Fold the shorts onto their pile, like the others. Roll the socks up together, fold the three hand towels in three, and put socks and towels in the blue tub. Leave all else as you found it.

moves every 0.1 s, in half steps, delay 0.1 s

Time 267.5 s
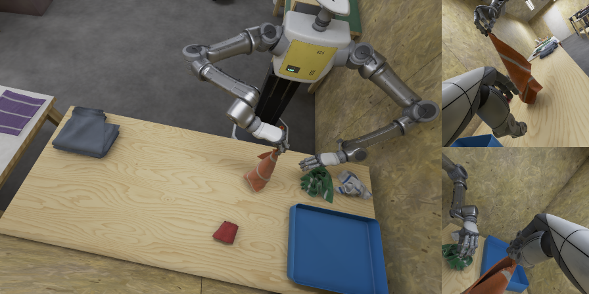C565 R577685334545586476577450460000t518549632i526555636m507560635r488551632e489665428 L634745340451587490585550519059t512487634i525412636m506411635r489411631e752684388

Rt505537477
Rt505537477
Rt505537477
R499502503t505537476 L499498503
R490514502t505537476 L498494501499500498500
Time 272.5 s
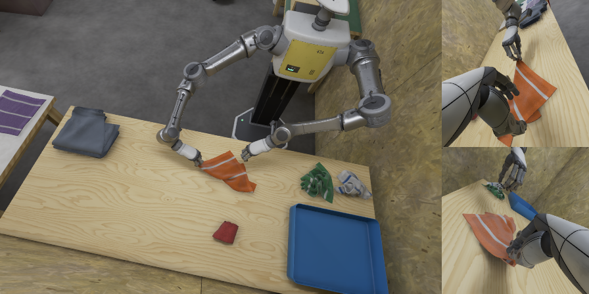C565 R493768350530594485583466456000t518549632i526555636m507560635r488551632e488701440 L562749355500600500595500530052t513484634i525416636m506415635r489415632e665654364

Rt505537477 L439536531498488501500t501496500
Rt505537477 L438536532498488501500t500495500i500504500m500501500
Rt505537477 L438538532500488500500t501482497i499510498m500505499
Rt505537477 L439540531499488503500t500500501i500499500m500501500
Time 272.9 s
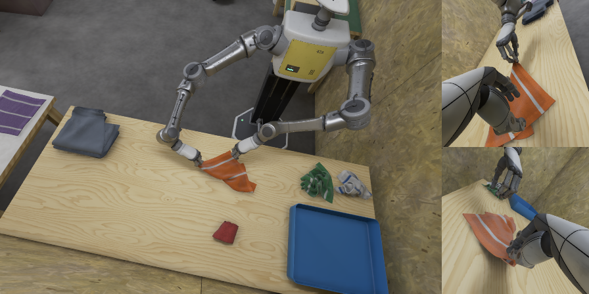C565 R493769350530594485583466456000t518549632i526555636m507560635r488551632e488701440 L549757360501600500593499538042t514478634i525421636m506419635r489419632e654664367

Rt505537477 L443544529499486503500i500497500e443562529
Rt505537477 L450552526499482503500m500498501e438564533
Rt505537477 L465562519498482501500
Rt505537477 L485572511m500499500
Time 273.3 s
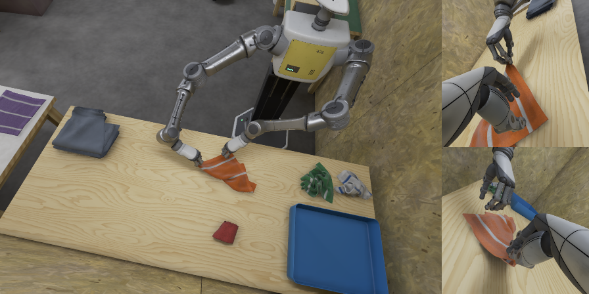C565 R493768350530594485583466456000t518549632i526555636m507560635r488551632e488701441 L537768366500600500588500548043t514479635i525420635m506420635r489419632e641676373

Rt505537477 L500566504
Rt505537477 L504552500t500500499
Rt505537477 L504532500
Rt505537477 Le501524506
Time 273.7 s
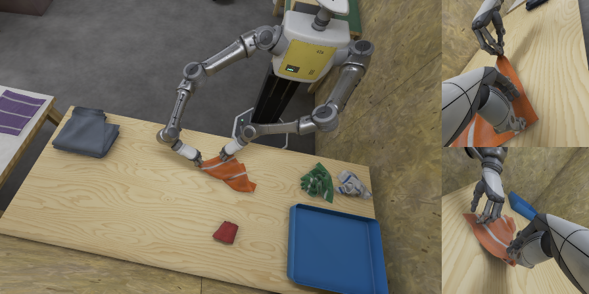C565 R493768349530594485583466456000t518549632i526555636m507560635r488551632e488701441 L536781366500600500587500550044t514479634i525419635m506419635r489419632e638689377

Rt505537477
Rt505537477
Rt505537477
Rt505537477
Rt505537477
Rt505537477 L503500501
Rt505537477 L503502501
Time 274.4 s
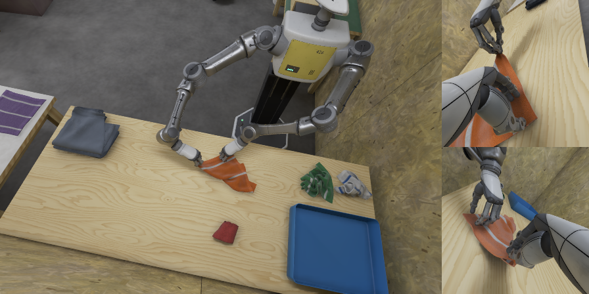C565 R493768350530594485583466456000t518549632i526555636m507560635r488551632e488701441 L536781366500600500587500550044t514479634i525419635m506419635r489419632e639692377

Rt505537477
Rt505537477 L504500503
Rt505537477 L504502503
Rt505537477 L504504503
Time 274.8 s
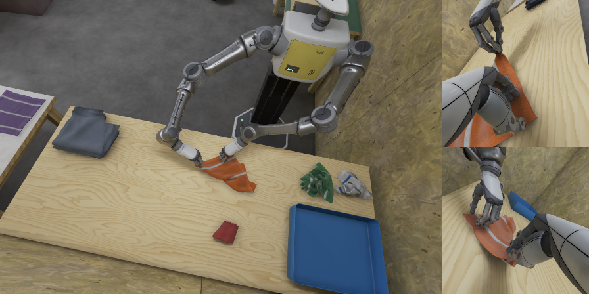C565 R493768350530594485583466456000t518549632i526555636m507560635r488551632e488701441 L536782366500600500587500550044t514479634i525419635m506419635r489419632e639692377

Rt505537477 L503506501
Rt505537477 L503506501
Rt505537477
Rt505537477
